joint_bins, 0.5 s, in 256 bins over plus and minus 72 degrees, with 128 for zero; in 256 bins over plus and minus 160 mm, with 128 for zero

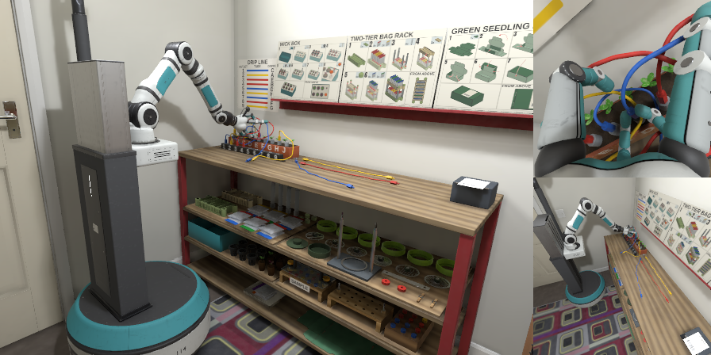R joints -12 37 105 -145 36 -28, 809 87 914, 93 -15 -33, -34 -6 -94, 46, tips 0 -31 132, 112 -36 130, 12 28 129, -13 28 129, -118 -37 123. Torso joints 563. Base. Camera -623 -1312 1173, 71 65 -27, 68 -74 2

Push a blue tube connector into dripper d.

128 127 128 128 128 128 85 128 127 129 128 128 128 130 128 132 126 128 131 135 130 137 128 128 128 128
